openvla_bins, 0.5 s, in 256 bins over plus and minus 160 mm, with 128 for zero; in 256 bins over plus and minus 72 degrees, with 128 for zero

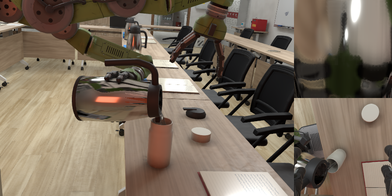R 150 -103 901, -28 86 43, 95 30 2, 126, tips 18 -74 147, 18 74 147, -18 74 147, -18 -74 147. L -91 3 874, -30 48 -83, -6 -87 -48, 118, tips 19 67 148, 18 -67 148, -18 -70 147, -18 68 147. Camera 465, 7 -95 -31

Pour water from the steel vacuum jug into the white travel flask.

128 128 128 128 128 128 255 128 128 128 128 128 128 128 128 128 128 128 128 128 127 128 128 128 129 206 128 120 127 129 130 125 129 130 125 129 124 125
